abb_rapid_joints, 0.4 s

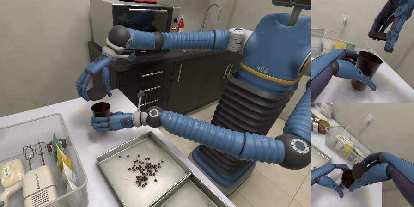R joints 87 40 -68 82 -121 68 -138, 951 -247 201, 6 13 -99, 100 2 7, 78, tips 15 4 146, 23 96 142, 6 98 142, -11 95 137. L joints 74 12 -79 73 7 -27 130, 951 -242 87, 28 -87 -41, -96 -23 -16, 72, tips 14 3 143, 23 -86 143, 6 -83 143, -11 -81 138. Torso joints 269. Camera 1140 317 570, -53 -63 -57, -80 59 10
T_ROB_R: MoveAbsJ [86.5,40.0,-67.6,82.3,-120.8,68.3,-138.3], vmax, fine, tool0;
T_ROB_R: g_MoveTo 78.3;
T_ROB_R: Set_thumb [14.7,3.7,146.0];
T_ROB_R: Set_index [22.8,95.8,142.0];
T_ROB_R: Set_middle [5.5,98.1,141.8];
T_ROB_R: Set_ring [-10.6,95.4,136.7];
T_ROB_L: MoveAbsJ [74.5,12.0,-78.5,72.9,7.0,-26.9,130.5], vmax, fine, tool0;
T_ROB_L: g_MoveTo 72.4;
T_ROB_L: Set_thumb [14.5,2.9,143.4];
T_ROB_L: Set_index [22.9,-85.7,142.6];
T_ROB_L: Set_middle [6.3,-83.3,142.9];
T_ROB_L: Set_ring [-10.6,-81.1,137.8];
Set_torso [268.8];

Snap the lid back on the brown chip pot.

T_ROB_R: MoveAbsJ [84.5,38.8,-69.1,79.8,-119.7,68.4,-139.6], vmax, fine, tool0;
T_ROB_R: g_MoveTo 64.7;
T_ROB_R: Set_thumb [16.7,30.7,147.0];
T_ROB_R: Set_index [20.8,74.8,140.0];
T_ROB_R: Set_middle [6.8,85.2,140.3];
T_ROB_R: Set_ring [-9.6,91.0,136.4];
T_ROB_L: MoveAbsJ [70.7,9.6,-75.8,69.6,1.2,-24.0,133.2], vmax, fine, tool0;
T_ROB_L: g_MoveTo 57.2;
T_ROB_L: Set_thumb [16.5,-19.2,147.4];
T_ROB_L: Set_index [21.9,-72.7,141.6];
T_ROB_L: Set_middle [5.3,-69.3,138.9];
T_ROB_L: Set_ring [-10.4,-77.7,137.8];
